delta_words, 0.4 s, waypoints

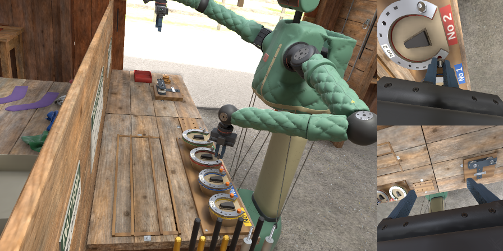R -133 293 1808, 0 100 0, -19 0 98, 110. L 248 708 1166, 0 100 0, 94 0 -35, 14. Base. Camera 1664, 7 44 89, 99 -15 0

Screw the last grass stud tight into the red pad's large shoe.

R left 2 down 1 tipaway 0 L left 1 down 7 near 1 tipaway 0 close 4 B500500501
